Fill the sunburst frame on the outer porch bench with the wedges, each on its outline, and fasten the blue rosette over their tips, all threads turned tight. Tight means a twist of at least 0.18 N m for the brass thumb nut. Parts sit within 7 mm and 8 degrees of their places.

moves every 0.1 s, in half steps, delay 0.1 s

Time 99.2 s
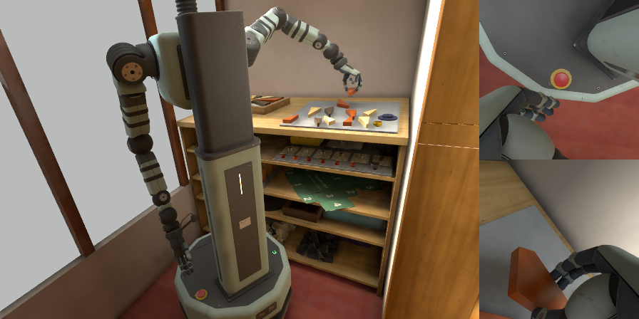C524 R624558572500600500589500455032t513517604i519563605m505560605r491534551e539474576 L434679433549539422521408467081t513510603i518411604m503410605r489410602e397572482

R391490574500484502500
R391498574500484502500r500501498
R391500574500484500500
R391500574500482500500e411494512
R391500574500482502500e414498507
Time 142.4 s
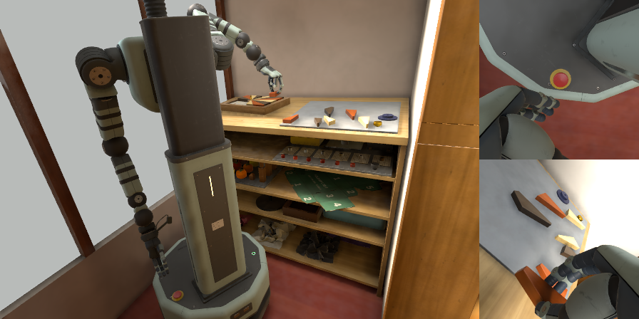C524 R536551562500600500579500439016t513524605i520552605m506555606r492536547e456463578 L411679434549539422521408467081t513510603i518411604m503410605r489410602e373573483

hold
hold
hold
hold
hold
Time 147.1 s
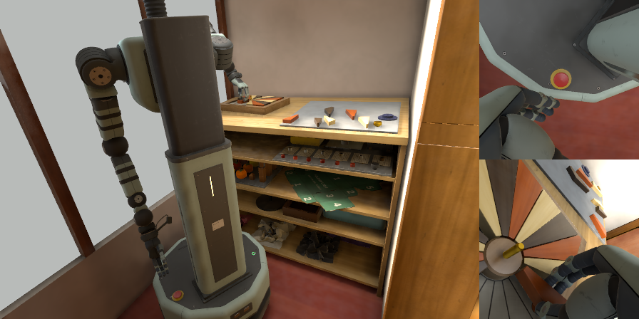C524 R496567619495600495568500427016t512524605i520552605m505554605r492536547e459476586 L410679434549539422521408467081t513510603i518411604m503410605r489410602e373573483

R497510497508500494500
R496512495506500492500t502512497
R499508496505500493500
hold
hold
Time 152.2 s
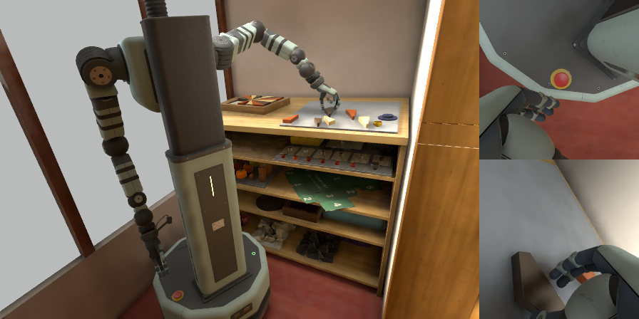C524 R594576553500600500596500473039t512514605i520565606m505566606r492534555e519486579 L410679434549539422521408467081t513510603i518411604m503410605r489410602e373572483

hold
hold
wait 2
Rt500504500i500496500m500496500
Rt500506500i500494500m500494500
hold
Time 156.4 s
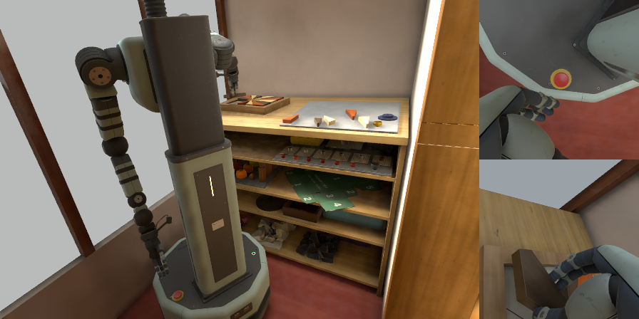C524 R482561628500600500498500600027t512519604i520560605m506558605r492536547e442472576 L410679434549539422521408467081t513510603i518411604m503410605r489410602e373573483

hold
hold
R504504499500504503500
R508512504500508506500
R510516502501506510500
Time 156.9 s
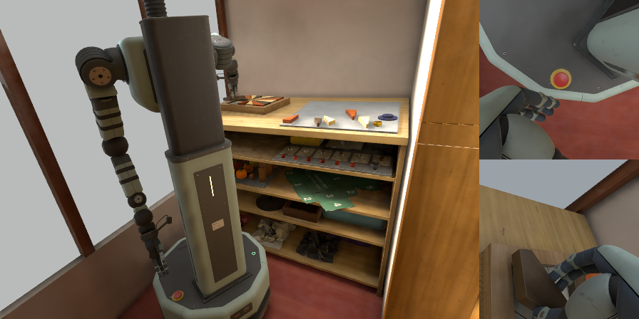C524 R482564629499600500498500600027t512519604i520560605m506558605r492536547e443474577 L410679434549539422521408467081t513510603i518411604m503410605r489410602e373573483

R508514501501502510500
R509510498
R510506497500500503500
R509502498
R506500498
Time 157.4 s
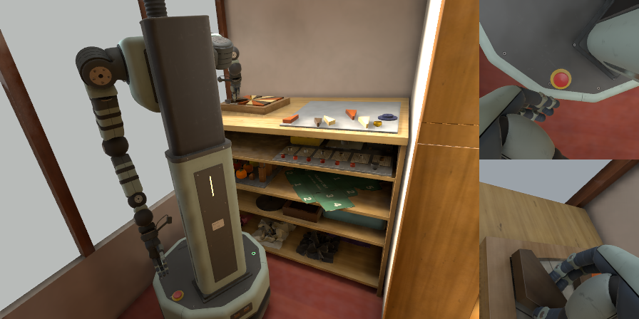C524 R484568629493600500501500600027t512519604i520560605m506558605r492536547e448476581 L410679434549539422521408467081t513510603i518411604m503410605r489410602e373573483

R503504497502500496500
R500508497501500492500
R499512498499500490500
R497512497499500493500
R500508497
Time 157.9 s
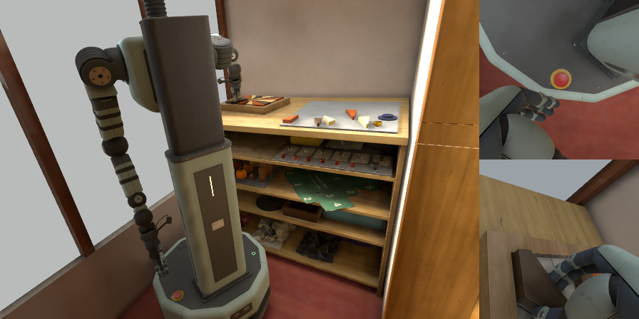C524 R484570630497600500501500600027t513519604i520560605m506558605r492536547e446478581 L410679434549539422521408467081t513510603i518411604m503410605r489410602e373573483

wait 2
Rt500509498i500495499m499496499
Rt500503500i500498500m500499500
Rt500499500i500501500m500501500
R500498497
Ri500501500m500501500
Rt500499500i500501500m500501500
Rt500497500i500503500m500503500
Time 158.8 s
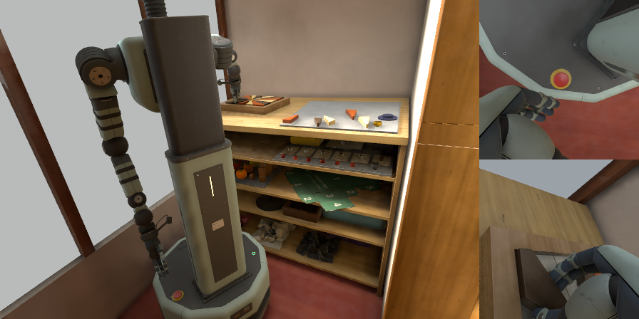C524 R484571629499600500501500600031t512516605i520562606m506559605r492536547e445478581 L410679434549539422521408467081t513510603i518411604m503410605r489410602e373573483

Rt500494500i500505500m500507500r500499502
Rt500496500m500506500r500498505
Rt500498500r500498506
Rr500499505
Rr500500504
R502494499
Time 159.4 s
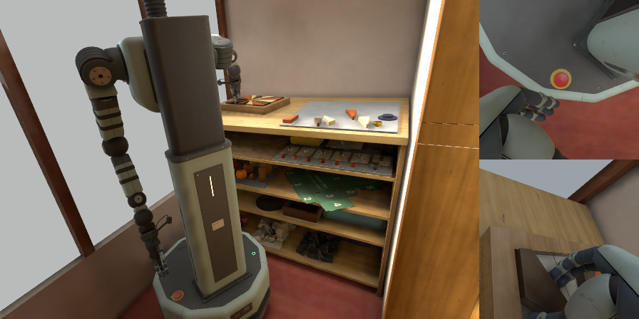C524 R484571629499600500501500600041t512512605i520566606m506566605r492534553e445479581 L410679434549539422521408467081t513510603i518411604m503410605r489410602e373573483

R502472499
R508446494502504499500r500500501
R533432477502514499500e498458479
R562432458499526498500
R588450444500538500500
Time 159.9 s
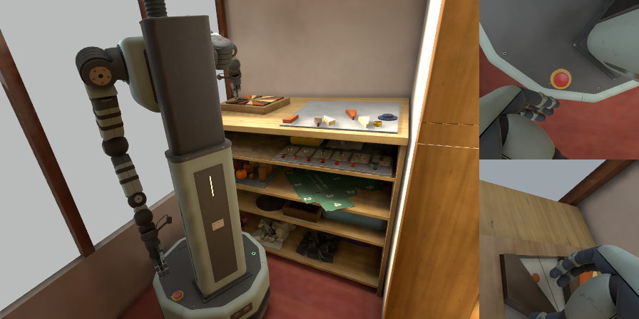C524 R486564629499600500503500600041t512512605i520566605m506566605r492534555e445472578 L410679434549539422521408467081t513510603i518411604m503410605r489410602e373573483

R605472435500546500500
R614490430500548500500
R614496427500548500500e549498521
R611498424500548500500
R607498420499550498500
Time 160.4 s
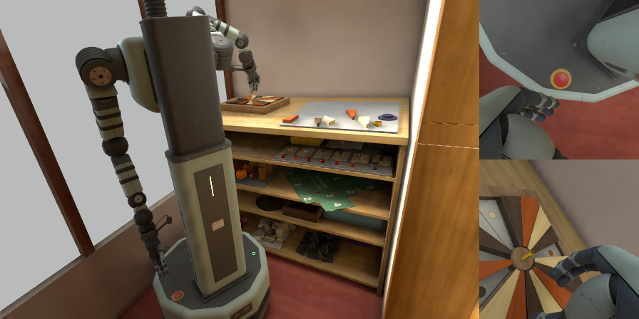C524 R514555611499600500543500590041t512512605i520566605m506566605r492534555e455466579 L410679434549539422521408467081t513510603i518411604m503410605r489410602e373573483

R602496413500550497500
R596496406500550497500e560504515
R589498398500548500500e565506515
R581498395500548500500e569504510
R573498388499548498500e569502502
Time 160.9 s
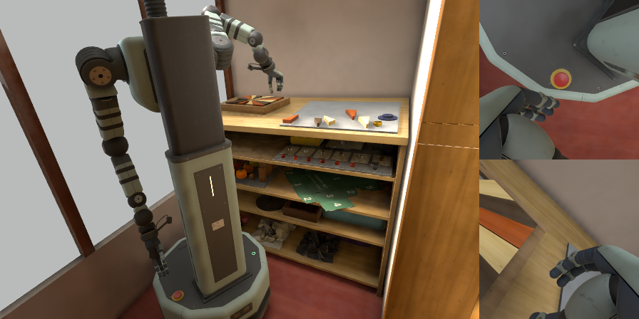C524 R540555589499600500578500562041t512512605i520566605m506566605r492534555e472466583 L410679434549539422521408467081t513510603i518411604m503410605r489410602e373572483

R566496383499546498500e572502499
R558496377499546498500e577504495
R552496375502546499500e580506490
R547498373502544499500
R545498373500544500500
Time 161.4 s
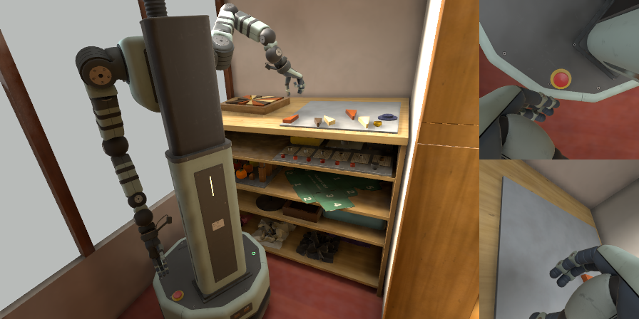C524 R558555558500600500597500524041t512512605i520566605m506566605r492534555e493466582 L411679434549539422521408467081t513510603i518411604m503410605r489410602e373573483

R545498373499542498500
R544502376499542498500
R539518385500540500500
R532534402500534500500
R521548438499520498500
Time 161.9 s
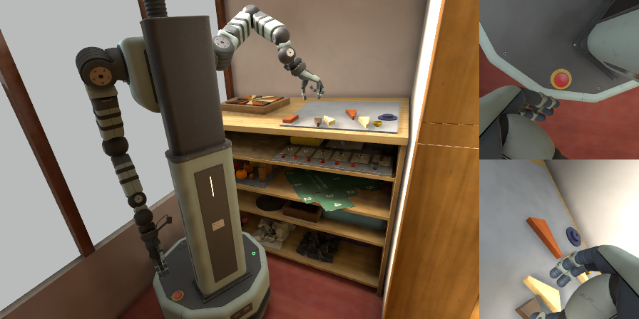C524 R570557526500600500599501485041t512512605i520566605m506566605r492534555e517472575 L410679434549539422521408467081t513510603i518411604m503410605r489410602e373573483

R510550471499508498500
R501532492
hold
hold
hold
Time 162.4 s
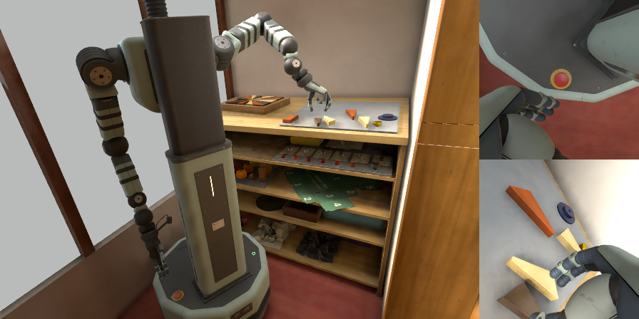C524 R573566518500600500597500476041t512512605i520566605m506566605r492534555e526479571 L410679434549539422521408467081t513510603i518411604m503410605r489410602e373573483

R496522495500504500500t500502500i500498500m500498500
R494546492500508500500t500505500i500495500m500495500
R496552493t500505500i500495500
R499542496t500505500i500494500m500495500
R499522498502502499500t500505500i500494500m500495500
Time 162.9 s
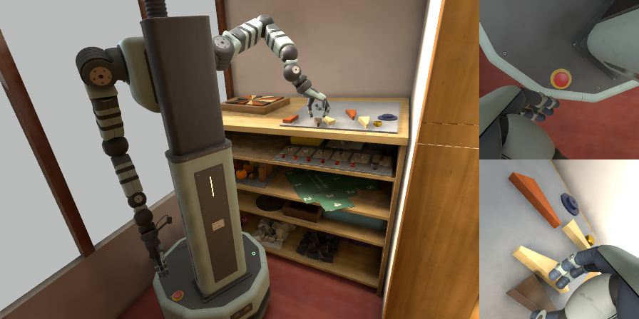C524 R572574517500600500596500472034t512516605i520563606m506562605r492534555e528482571 L410679434549539422521408467081t513510603i518411604m503410605r489410602e373573483

Rt500505500i500494500m500495500
R499498498500500500500t500505500i500494500m500495500
R499498498t500505500i500494500m500495500
Rt500501500m500495500
Ri499499500m500495500
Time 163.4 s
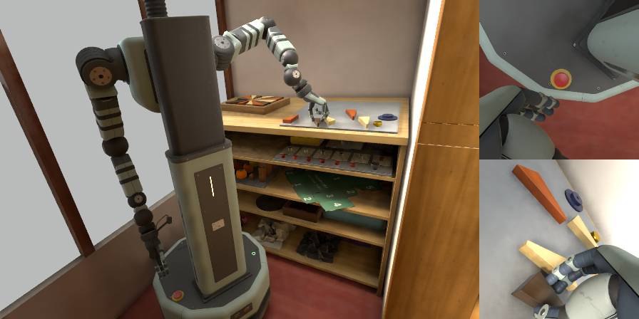C524 R572576517500600500596500472021t512521605i520555606m506555605r492534555e529484570 L410679434549539422521408467081t513510603i518411604m503410605r489410602e373573483

Rt500503499i499498499m500499500
Rt501508498i499495499m500499499
Rt501513497i499493498m500497498r500500498
R499494498t501515497i499492498m499495498
R499472498t501514497r500500497
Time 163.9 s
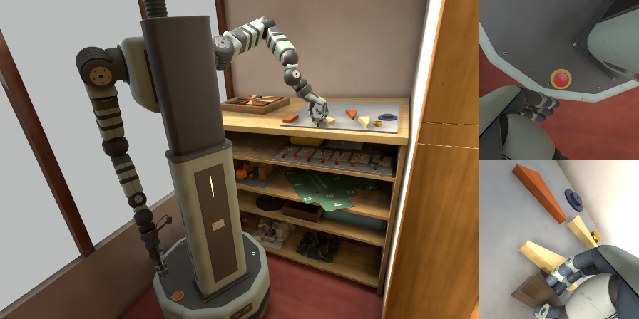C524 R572576517500600500596500472019t512522605i520554606m506553605r492534555e529484570 L410679434549539422521408467081t513510603i518411604m503410605r489410602e373573483

R497446503500498500500t502513497i499492498
R493420519500486500500m500494498r500500498
R486410543500472500500r500500498
R479426571500454500500
R474452593500440500500m500495498r500500498
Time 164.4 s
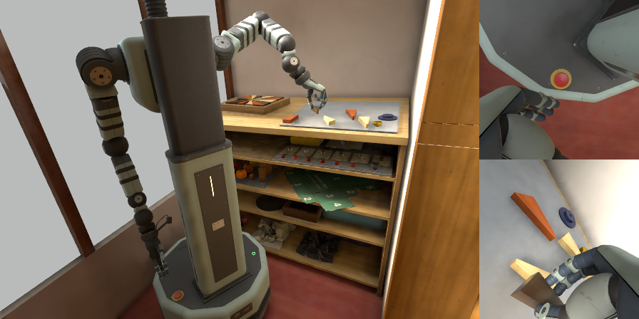C524 R571562522500600500598500481018t512522605i520554606m505553605r492534552e522476573 L410679434549539422521408467081t513510603i518411604m503410605r489410602e373573483

R472476603498432501500
R472492603498430501500r500500498
R472500603500430503500
R470500601501432502500
R465500598501432502500r500501499
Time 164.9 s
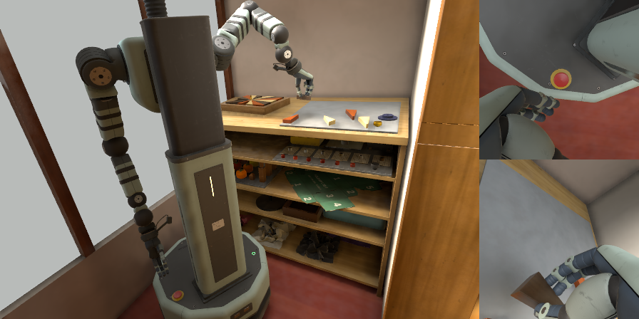C524 R563555548500600499592500540018t512522605i520554606m506553605r492534549e512466574 L410679434549539422521408467081t513510603i518411604m503410605r489410602e373573483

R461500593500432500500
R456500590500432500500
R450500587498432501500r500501499
R445500581498432501500
R438500576501430502500
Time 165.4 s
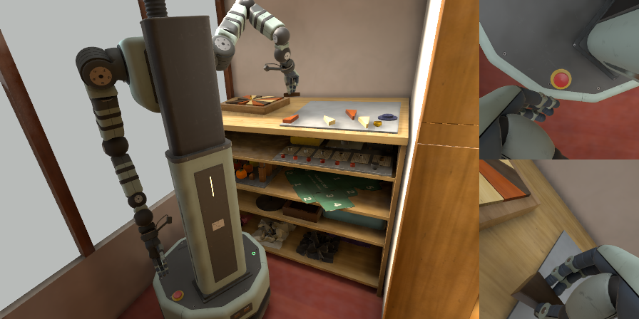C524 R553555573500600499551500586018t512522605i520554606m506553605r492535548e508461573 L410679434549539422521408467081t513510603i518411604m503410605r489410602e373573483

R433500570501430502500e497476484
R431500567501432502500e493476485
R424500562500432500500e483488499
R418500558498432501500
R413500555498432501500
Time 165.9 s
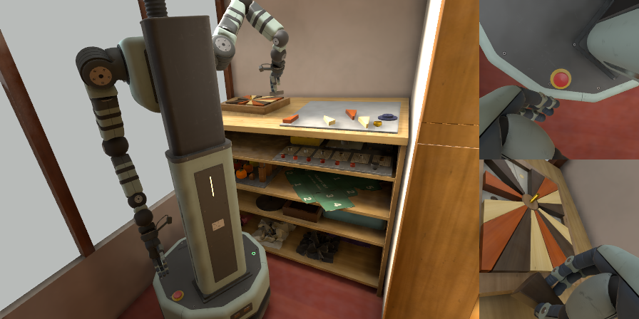C524 R535555592500600500490500599018t512522605i520554606m506553605r492536547e504457572 L411679433549539422521408467081t513510603i518411604m503410605r489410602e373573483

R411500552498432501500e477496507
R409500551501432502500e483494501
R409500551501434502500e479502510
R412510548500434500500
R418524546500438500500
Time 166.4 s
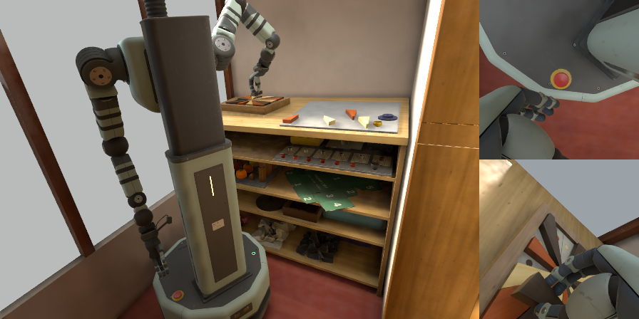C524 R511555606500600500433500574018t512522605i520554606m506553605r492536547e498457574 L410679434549539422521408467081t513510603i518411604m503410605r489410602e373573483

R442538531500458503500
R470542515500478503500
R491528502
hold
hold
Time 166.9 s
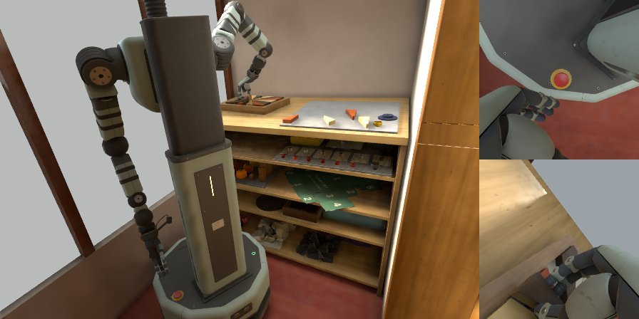C524 R499564614500600500412500548018t512522605i520554606m506553605r492536547e496465580 L410679434549539422521408467081t513510603i518411604m503410605r489410602e373573483

hold
R496500498498508501500
R494504500494512502500
R497510500491510505500
R501514502490504506500
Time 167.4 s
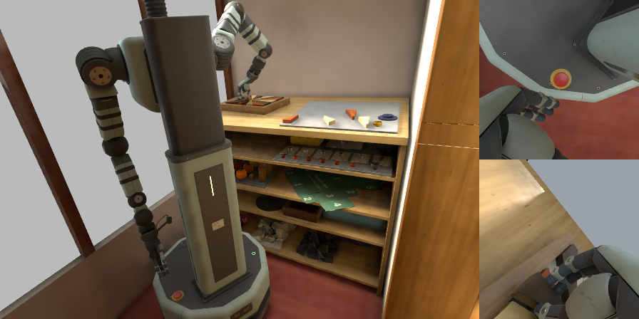C524 R498564614499600498415500552018t512522605i520554606m506553605r492536547e496465581 L410679434549539422521408467081t513510603i518411604m503410605r489410602e373573483

R504510505
R505504506497500503500
R506500508
R505498506502500499500
R501502502506500495500
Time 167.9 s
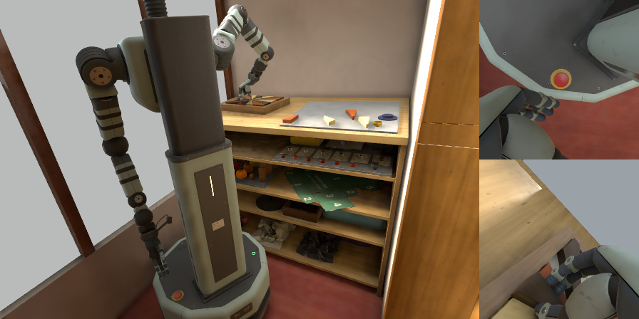C524 R499567616495600492416500554018t512522605i520554606m506553605r492536547e500468581 L410679434549539422521408467081t513510603i518411604m503410605r489410602e373573483

R497504497512500492500
R497502497510500494500
hold
hold
Rt500510497i499494498m499496498
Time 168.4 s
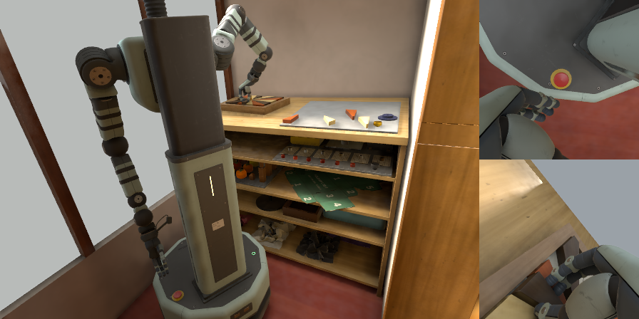C524 R499568616499600499416500554018t513522605i520554606m506553605r492536547e497468582 L410679434549539422521408467081t513510603i518411604m503410605r489410602e373573483

Rt500503499i500498499m500499499
Rt500499500i500501500m500501500
hold
Ri500501500m500501500
R500498497t500499500i500502500m500501500
Rt500497500i500504500m500503500
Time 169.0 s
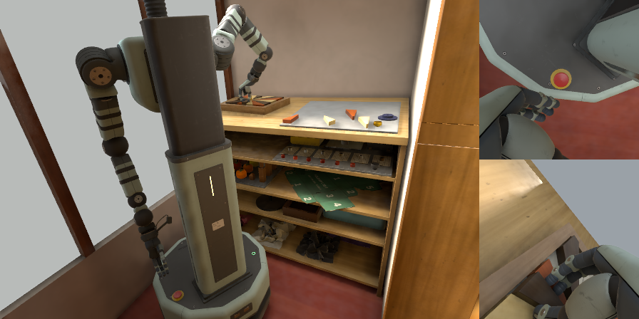C524 R499568616499600499416500554021t512520605i520555606m505554605r492536547e498468582 L410679434549539422521408467081t513510603i518411604m503410605r489410602e373573483

Rt500494500i499509500m500507500r500499502
Rt500492500i499512499m500510500r500499504
Ri499512499m500509500r500498505
Rt500497500i500506499r500499505
Ri501500500r500499504
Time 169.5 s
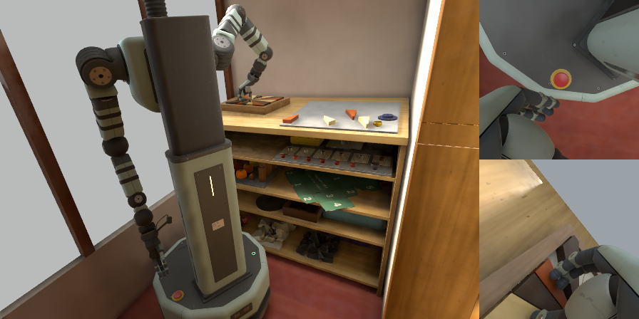C524 R499568616499600499416500554039t512513605i519567605m506563605r492534551e498468582 L410679434549539422521408467081t513510603i518411604m503410605r489410602e373573483

R500494497i501497500r500500503
R502472496500502500500
R507448489500506500500
R527440461500524500500
R552448432500546500500
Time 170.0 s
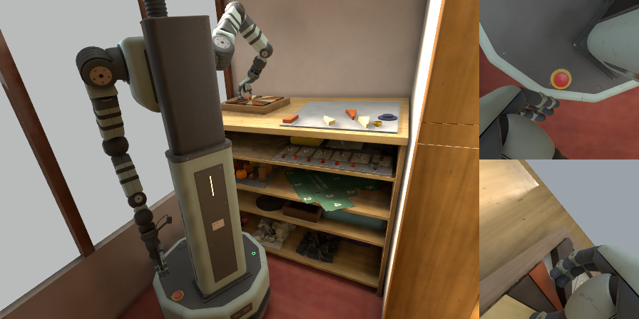C524 R500562616499600499417500555041t512512605i520566605m506566605r492534555e496464580 L410679434549539422521408467081t513510603i518411604m503410605r489410602e373573483

R571464414502560499500t500501500
R580482406502566499500
R582494402500568500500
R581498400500568500500
R581498400500568497500
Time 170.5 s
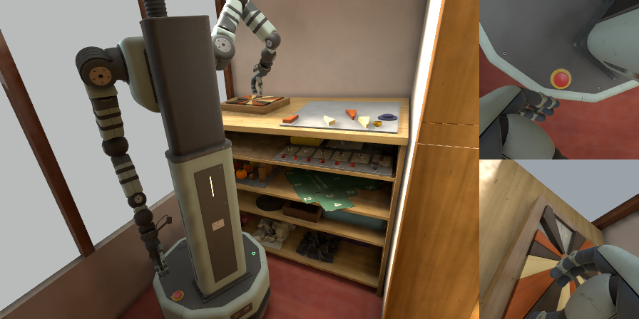C524 R518555594498600500456499590040t512513605i520566605m506566605r492534555e502454570 L410679434549539422521408467081t513510603i518411604m503410605r489410602e373573483

R581498400500568497500
R581496400499568498500e547510478
R581498400499568498500
R582498402500568497500
R580498403500568497500
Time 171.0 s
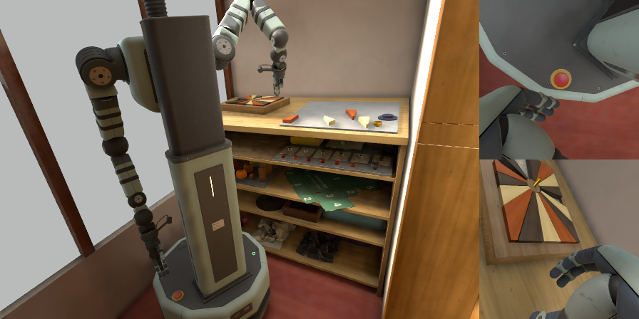C524 R540555569499600500517500599040t512513605i520566605m506566605r492534555e515455563 L410679434549539422521408467081t513510603i518411604m503410605r489410602e373572483

R581496400499568498500
R579496402499568498500
R580496403500568497500
R582498405500568497500e533536496
R580498403500568497500e533554511
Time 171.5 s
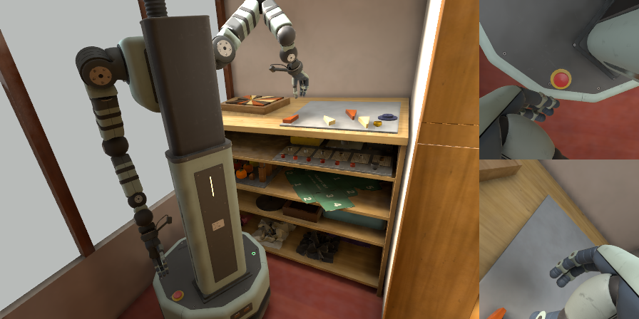C524 R561555544499600501572500570040t512513605i520566605m506566605r492534555e526460557 L410679434549539422521408467081t513510603i518411604m503410605r489410602e373572483

R579502404500566497500e534570521
R572516415500562497500e535588523
R563534426499554498500e533592517
R540548451500534500500e526576509
R516550476502516499500e518552500
